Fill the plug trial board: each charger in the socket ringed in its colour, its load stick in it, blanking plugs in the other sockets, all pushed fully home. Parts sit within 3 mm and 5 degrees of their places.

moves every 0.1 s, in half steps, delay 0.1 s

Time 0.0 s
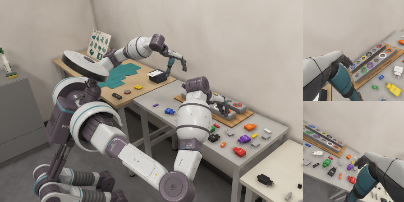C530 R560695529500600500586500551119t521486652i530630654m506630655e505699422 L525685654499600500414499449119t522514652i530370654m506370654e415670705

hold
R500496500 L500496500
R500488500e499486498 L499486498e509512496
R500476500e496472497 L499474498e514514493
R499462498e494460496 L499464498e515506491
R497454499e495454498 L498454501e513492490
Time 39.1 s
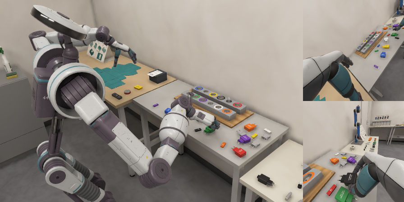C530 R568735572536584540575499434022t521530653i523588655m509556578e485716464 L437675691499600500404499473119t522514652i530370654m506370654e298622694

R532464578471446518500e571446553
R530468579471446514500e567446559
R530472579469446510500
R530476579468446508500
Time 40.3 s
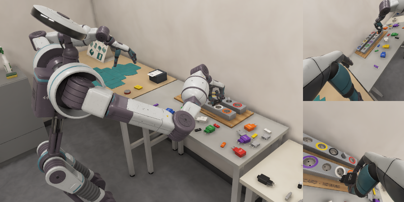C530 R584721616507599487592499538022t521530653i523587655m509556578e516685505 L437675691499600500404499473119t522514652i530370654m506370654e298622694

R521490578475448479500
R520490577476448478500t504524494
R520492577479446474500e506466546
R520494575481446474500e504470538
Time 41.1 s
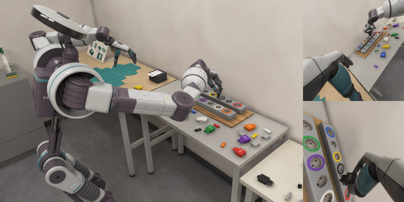C530 R595717648556580478539498592022t522529653i523587655m509556578e519671527 L437675691499600500404499473119t522514652i530370654m506370654e298622694

R515518546496464478500
R510522535499472483500
R506524522499482489500
R502522510499490494500
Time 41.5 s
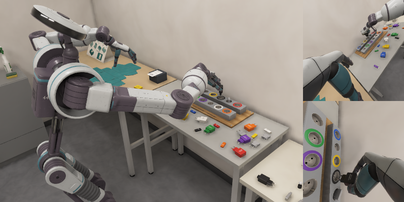C530 R598720657570571491516497599022t522529653i523587655m509556578e518672530 L437675691499600500404499473119t522514652i530370654m506370654e298622694

R502514504501496497500
hold
hold
hold
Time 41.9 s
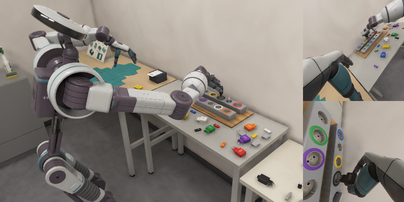C530 R598723658572569492513497599022t522529653i523587655m509556578e517673530 L437675691499600500404499473119t522514652i530370654m506370654e298622694

hold
R500502500496498502500t503527493i504473492
R500504500494496501500t503529492i504471491
R500514500494498501500i504470491
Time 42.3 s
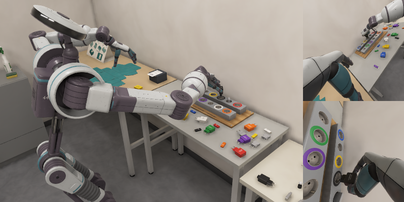C530 R599723658571570492513498599022t522529653i523587655m509556578e517673530 L437675691499600500404499473119t522514652i530370654m506370654e298622694

R500528500495500503500
R500532500496500502500t503530491
R501524502
R500514500
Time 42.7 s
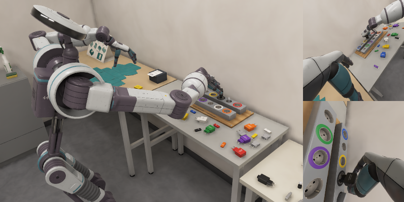C530 R599728658571570490512502599022t522529653i522587655m509556578e517673532 L437675691499600500404499473119t522514652i530370654m506370654e298622694

hold
hold
hold
hold
R500508500
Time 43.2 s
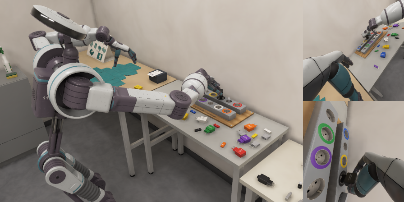C530 R599729658571570490512502599022t522530653i522587655m509556578e516674532 L437675691499600500404499473119t522514652i530370654m506370654e298622694

R500518500
R499524498
R498526496
R500522496
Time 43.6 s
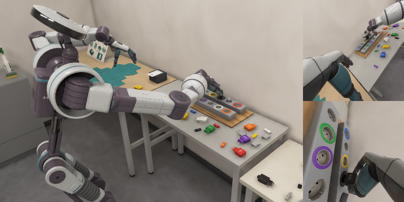C530 R598731658571570491512501599022t521530653i522587655m509556578e515676533 L436675691499600500404499473119t522514652i530370654m506370654e298622694

R502524495e501502497
hold
hold
R504512498
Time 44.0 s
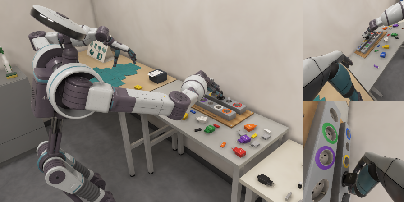C530 R598732658572569491512501599022t520530653i522588655m509556578e516675533 L436675690499600500404499473119t522514652i530370654m506370654e298622694

R503506501
R503506501
hold
hold
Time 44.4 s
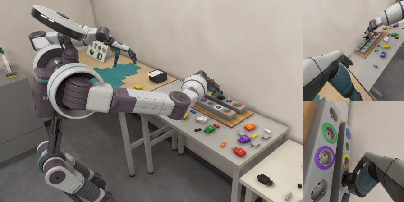C530 R598732658571569491512501599022t521530653i522588655m509556578e516675533 L437675691499600500404499473119t522514652i530370654m506370654e298622694

hold
hold
R502506499t503522495i503477494
R502504499t501507499i501492499
Rt500499500i500501500
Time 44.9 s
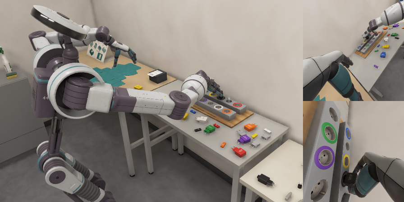C530 R598732658571570491512501599022t521529653i522588655m509556578e516675533 L437675691499600500404499473119t522514652i530370654m506370654e298622694

hold
Ri500501500
R499502498t501500500
R499492498t501497500i500502500 L500500500
